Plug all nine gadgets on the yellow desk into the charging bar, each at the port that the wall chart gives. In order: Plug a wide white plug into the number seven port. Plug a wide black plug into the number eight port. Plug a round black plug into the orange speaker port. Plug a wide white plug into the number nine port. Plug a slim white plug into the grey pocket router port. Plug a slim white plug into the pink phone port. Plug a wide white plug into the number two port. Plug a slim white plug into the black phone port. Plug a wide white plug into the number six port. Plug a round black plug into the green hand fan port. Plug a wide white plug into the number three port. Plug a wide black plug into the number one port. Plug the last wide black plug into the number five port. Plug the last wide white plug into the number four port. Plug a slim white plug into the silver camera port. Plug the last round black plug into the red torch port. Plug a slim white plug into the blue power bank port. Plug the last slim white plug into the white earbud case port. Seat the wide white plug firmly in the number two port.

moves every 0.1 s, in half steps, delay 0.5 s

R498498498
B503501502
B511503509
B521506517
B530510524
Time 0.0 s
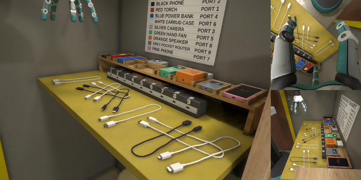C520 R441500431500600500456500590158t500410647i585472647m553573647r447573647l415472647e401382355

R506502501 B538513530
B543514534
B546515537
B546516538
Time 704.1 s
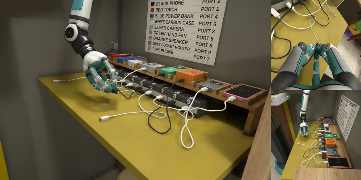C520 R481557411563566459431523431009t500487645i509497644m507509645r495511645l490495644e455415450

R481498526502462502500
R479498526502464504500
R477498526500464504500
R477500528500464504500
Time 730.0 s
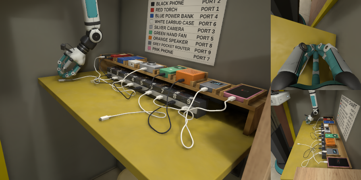C520 R412566478439577479491519598015t500485647i513496646m509512646r491512646l486495646e436420464

Rt500497500r498503500
hold
hold
R496502498
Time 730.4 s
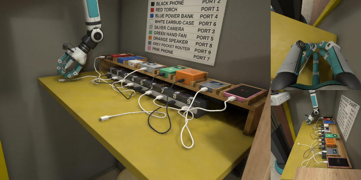C520 R413565478440577477487520597026t500479647i520494646m512517646r487517646l480494646e436420464

R492508497
R492514497
R494516497
R496514498
R500510498t500502500i499500500m499499500r501499500l501501500
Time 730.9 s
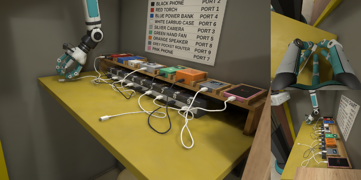C520 R413565478440577477487520597033t500475647i523493647m515519647r485520646l477492646e436420464

R508512499t500506500i495501500m497496500r503496500l504502500
R512516501t500509500i492503500m495493500r504494501l507503501
R510514501t500506500i490503500m493492500r503492501l507504501
R504510498t500505500i495502500m496496500r498497502l500503502
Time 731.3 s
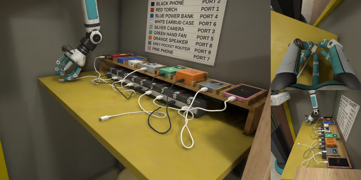C520 R411569478440577476487520597033t500475647i523493647m515519647r485520646l477492646e436424465

Rt500504500i495502500m497496500r498497502l500504502
R498506496t500505498i495502497m497496497r497498500l500504500
Ri495502497m496495496r498497499l501504499
R498506496t500505498i496501498m495495497r498497500
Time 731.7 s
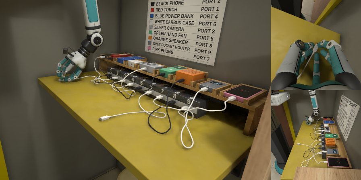C520 R413571479440577477487520597019t500482647i518494647m512515647r494514645l487492645e437427464

R498506498t500506498i496501498m495495497r499496499l502504499
Rt500507497i495502497m495494496r500495498l503504498
Rr499496499l502505499
Rr499496499l502505499
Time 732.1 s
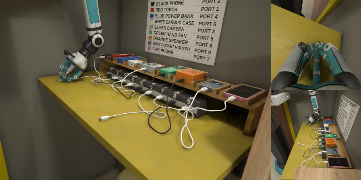C520 R414572479440577477487520597011t500486647i511496646m509511647r497510644l492494645e437427464

Rm496495497
hold
hold
hold
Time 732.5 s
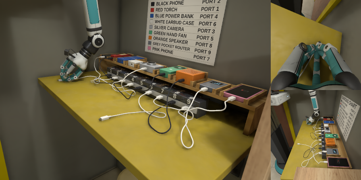C520 R414572479440577477487520597007t500487646i509497645m507509646r498509643l493494644e437427464

hold
R496502496
R496500496
R498498496
R498496496
R498496498
R498494498t500503498i497501499m497495497r499496499l501504498
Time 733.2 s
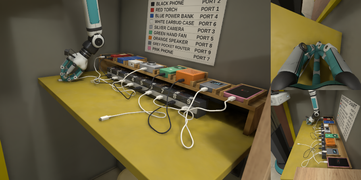C520 R414572479440577477487520597007t500488646i509497644m507509646r498509644l493494644e437427464

R500494498
R500494496
R500492498l502504499
R500492498
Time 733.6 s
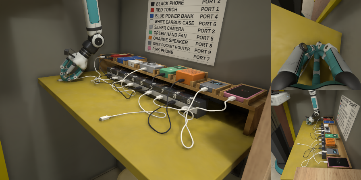C520 R414572479440577477487520597006t500489646i509497644m506510645r497509644l493494645e437427464

R500494498t500502500i499500500m499497499r498498500l500503500
Rt500502499i499500499r499497499l501503499
Rt500503499i497501499m499496498l503503498
Rt500505497i496501498m497494497r502495497l505503497
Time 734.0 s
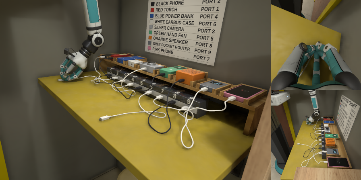C520 R414571479440577477487520597006t500489646i509497644m505510645r497509645l492494644e437426464

Rt500506497i494502497m496493496r503493496l507503496
R498494496m495493496l508504496
R498490496498502500500t500501501i502499502m500500501r498501501l498501501
R498486496t500501499i499500500m499498499r500498499l501502499
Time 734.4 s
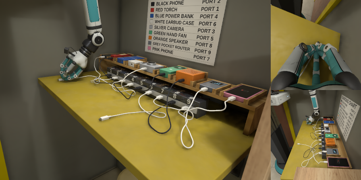C520 R414570479440577477487520597008t500488646i509497645m506510646r495510646l490495646e437425464

R498484496500500500500t500506497i494502497m495493496r503494497l506503496
R498482498t500503498i499500499m498497498r500498499l502501499
Rt500506497i495501497m496494496r503495497l506503497
Rt500507497i494502496m495492495r504493496l508504496
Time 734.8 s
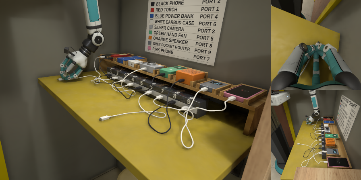C520 R414569479440577476488520597008t500488647i509497645m507510647r494510646l490496646e437424464

R500498498t500504499i497501499m497496498r502496498l504502498
Rm497496498
Rt500504498
Rt500501500i501500501m500499500r500498501l501501501
